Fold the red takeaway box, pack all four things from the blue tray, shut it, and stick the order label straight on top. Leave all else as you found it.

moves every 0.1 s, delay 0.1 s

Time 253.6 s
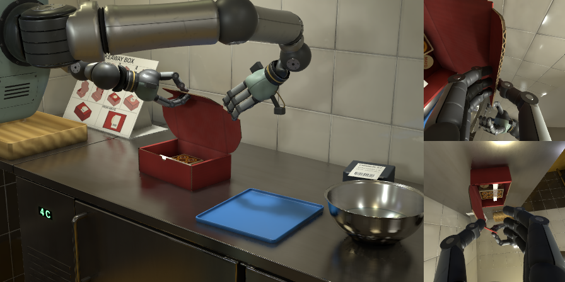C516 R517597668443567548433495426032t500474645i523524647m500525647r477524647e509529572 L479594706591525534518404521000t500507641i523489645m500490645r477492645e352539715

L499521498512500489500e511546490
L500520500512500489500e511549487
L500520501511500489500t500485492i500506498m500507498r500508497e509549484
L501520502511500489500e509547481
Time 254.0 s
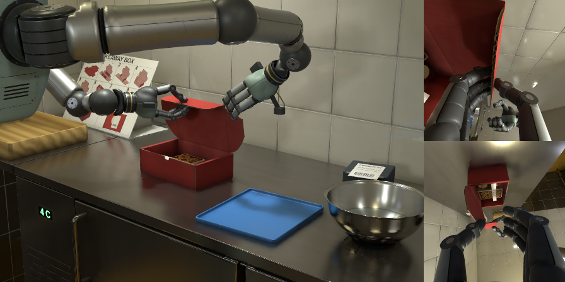C516 R517597668443567548433495426032t500474645i523524647m500525647r477524647e509529572 L479601706593505536504400504000t500506641i523492644m500491645r477490646e356557712

L501519503510499490500i500504499r500512496e512540480
L500514501506499494500
L499506500i500502499m500508497r500515494
L498503500500500499500
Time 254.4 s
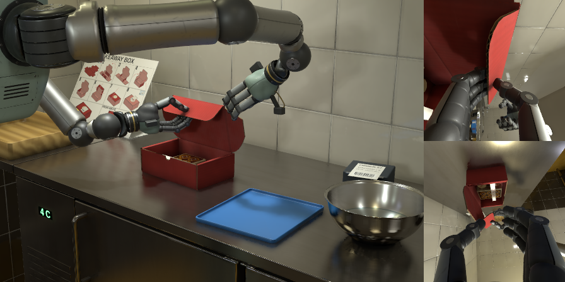C516 R517597668443567548433495426032t500474645i523524647m500525647r477524647e509529572 L480607707592488537491401490000t500506641i523494644m500490646r477487648e359571705

L498502500
hold
L498501499499500501500t500488494i500499500m500506497r500512495
L497495498494500505500t500491496i500497501m500504498r500510495
